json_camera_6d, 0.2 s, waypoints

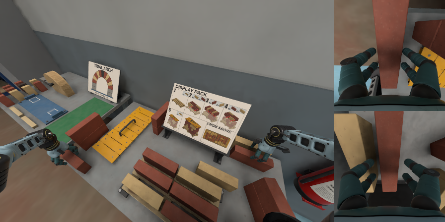R 536 255 671, 0 70 71, -48 62 -62, 62, tips 19 -39 131, 19 39 131, -19 39 131, -19 -40 131. L -599 280 682, 0 71 71, 47 -63 62, 54, tips 19 35 131, 19 -35 131, -19 -35 131, -19 36 131. Base. Camera 780, 0 -71 -71
{"right": {"position": [0.536, 0.255, 0.671], "rotation": [0.878, 0.340, -0.338, -0.479, 0.623, -0.619], "gripper": 0.062, "thumb": [0.019, -0.039, 0.131], "index": [0.019, 0.039, 0.131], "middle": [-0.019, 0.039, 0.131], "ring": [-0.019, -0.040, 0.131]}, "left": {"position": [-0.599, 0.280, 0.682], "rotation": [-0.884, -0.328, 0.332, 0.467, -0.626, 0.625], "gripper": 0.054, "thumb": [0.019, 0.035, 0.131], "index": [0.019, -0.035, 0.131], "middle": [-0.019, -0.035, 0.131], "ring": [-0.019, 0.036, 0.131]}, "base": [0.000, 0.000, 0.000]}

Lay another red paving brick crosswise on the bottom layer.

{"right": {"position": [0.536, 0.255, 0.670], "rotation": [0.878, 0.340, -0.337, -0.479, 0.622, -0.619], "gripper": 0.064, "thumb": [0.019, -0.039, 0.131], "index": [0.019, 0.040, 0.131], "middle": [-0.019, 0.040, 0.131], "ring": [-0.019, -0.039, 0.131]}, "left": {"position": [-0.598, 0.284, 0.686], "rotation": [-0.884, -0.331, 0.330, 0.468, -0.625, 0.625], "gripper": 0.029, "thumb": [0.019, 0.007, 0.123], "index": [0.019, 0.003, 0.118], "middle": [-0.019, 0.004, 0.117], "ring": [-0.019, -0.002, 0.118]}, "base": [0.000, 0.000, 0.000]}
